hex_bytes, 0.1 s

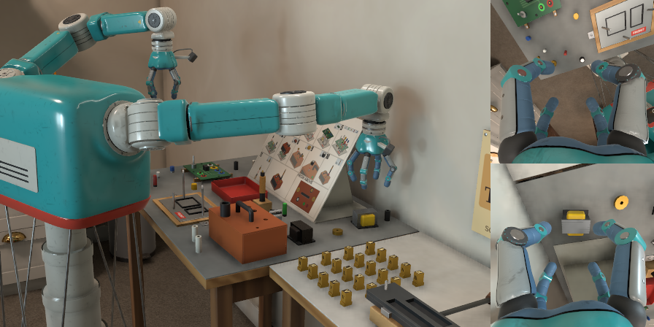R 326 511 1501, 0 100 0, -86 0 50, 73, tips 0 -43 123, 43 0 123, 0 43 123, -43 0 123. L -239 339 1782, 0 100 0, 78 0 -62, 65, tips 0 40 123, 38 0 123, 0 -38 123, -38 0 123. Base. Camera 638, 0 30 95, 100 0 0

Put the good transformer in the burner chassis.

80080284D80080080069F800800800800800800800800800800800800800800800800800800731800800800800800800800800800800800800800800800
